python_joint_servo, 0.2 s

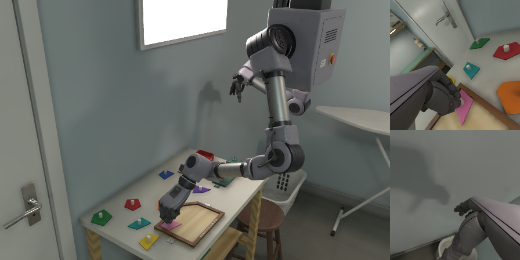R joints 3 12 110 -12 -81 41, 480 -387 1079, 6 1 -100, 78 -62 4, 96, tips 15 -12 123, 26 105 124, 5 106 125, -16 106 122, -40 102 103. L joints -33 19 99 -24 -62 95, 224 474 889, 0 1 -100, -30 -95 -1, 0, tips 15 -41 123, 21 -54 125, 5 -51 124, -11 -40 61, -27 -38 55. Torso joints 666. Base. Camera -421 1202 1671, 55 -73 -41, -80 -61 2
right.servo_j([0.048, 0.207, 1.923, -0.202, -1.416, 0.712])
right.gripper.move(0.096)
right.move_thumb(0.015, -0.012, 0.123)
right.move_index(0.026, 0.105, 0.124)
right.move_middle(0.005, 0.106, 0.125)
right.move_ring(-0.016, 0.106, 0.122)
right.move_little(-0.040, 0.102, 0.103)
left.servo_j([-0.575, 0.338, 1.724, -0.422, -1.083, 1.656])
left.gripper.move(0.000)
left.move_thumb(0.015, -0.041, 0.123)
left.move_index(0.021, -0.054, 0.125)
left.move_middle(0.005, -0.051, 0.124)
left.move_ring(-0.011, -0.040, 0.061)
left.move_little(-0.027, -0.038, 0.055)
torso.move(0.666)
base.move(0.000, 0.000, 0.000)

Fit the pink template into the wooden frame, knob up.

left.servo_j([-0.581, 0.348, 1.741, -0.406, -1.094, 1.652])
left.gripper.move(0.019)
left.move_thumb(0.015, -0.027, 0.125)
left.move_index(0.022, -0.065, 0.125)
left.move_middle(0.005, -0.065, 0.125)
left.move_ring(-0.012, -0.040, 0.066)
left.move_little(-0.027, -0.038, 0.059)
